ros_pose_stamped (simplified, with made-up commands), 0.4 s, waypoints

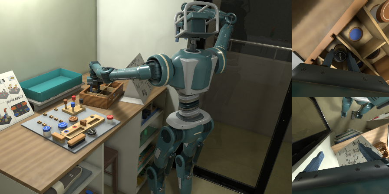R 329 -172 472, 0 1 -100, -34 94 1, 110. L 591 366 49, 0 0 -100, -32 -95 0, 39. Base. Camera -1042 1043 869, 74 -51 -43, -54 -84 7
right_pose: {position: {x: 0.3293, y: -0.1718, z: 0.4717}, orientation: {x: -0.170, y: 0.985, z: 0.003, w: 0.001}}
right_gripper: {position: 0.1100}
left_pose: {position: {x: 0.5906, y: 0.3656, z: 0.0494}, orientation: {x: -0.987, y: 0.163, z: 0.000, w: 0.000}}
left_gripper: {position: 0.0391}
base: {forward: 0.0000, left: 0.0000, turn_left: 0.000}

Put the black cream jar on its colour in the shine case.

left_pose: {position: {x: 0.5907, y: 0.3657, z: 0.0471}, orientation: {x: -0.986, y: 0.167, z: -0.001, w: 0.000}}
left_gripper: {position: 0.0291}
